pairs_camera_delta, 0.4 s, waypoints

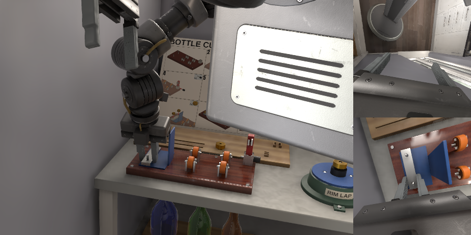R -71 98 1038, 2 78 63, 97 13 -20, 23. L -99 -104 646, 7 98 -19, -36 -15 -92, 110. Camera 1358, 5 -93 -35

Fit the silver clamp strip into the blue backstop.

R: position x=+0 y=+0 z=+0 rotation rx=+0.0 ry=-0.1 rz=-0.3 grip=+17 | L: position x=+0 y=+0 z=+0
